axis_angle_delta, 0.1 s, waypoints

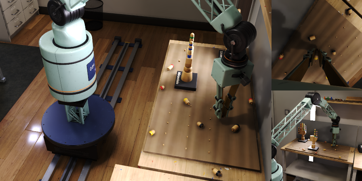R 841 -420 68, 0 -1 -100, -87 -49 0, 17. Base. Camera 690 -1370 917, -16 75 -64, 98 21 0

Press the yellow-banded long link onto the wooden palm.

position: -1.5 2.6 2.5; rotation: -0.93 0.22 -0.30 6.7; gripper: 0.0
base: 0.0 0.0 0.0
